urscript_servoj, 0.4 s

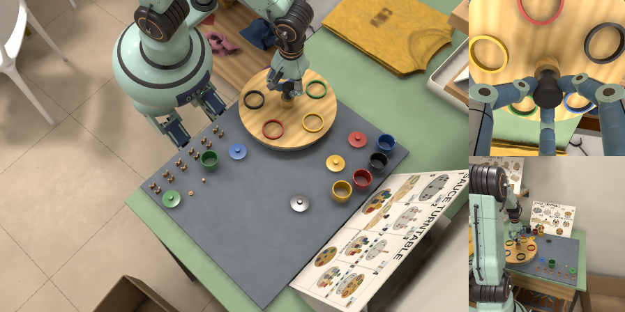R joints -15 1 118 -4 50 -145, 352 96 155, 0 0 -100, -95 30 0, 26, tips 0 -20 146, 19 11 145, -18 11 145. Torso joints 172. Base. Camera 797 -463 1171, -36 27 -89, 71 70 -7
servoj([-0.2663, 0.0127, 2.0656, -0.0651, 0.8781, -2.5310])
rq_move(208)
set_thumb([0.000, -0.020, 0.146])
set_index([0.019, 0.011, 0.145])
set_middle([-0.018, 0.011, 0.145])
set_torso([0.172])
set_base([0.000, 0.000, 0.0000])

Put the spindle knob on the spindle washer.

servoj([-0.2693, 0.0171, 2.0668, -0.0689, 0.8726, -1.5907])
rq_move(235)
set_thumb([0.000, 0.008, 0.129])
set_index([-0.014, -0.009, 0.120])
set_middle([0.015, -0.010, 0.119])
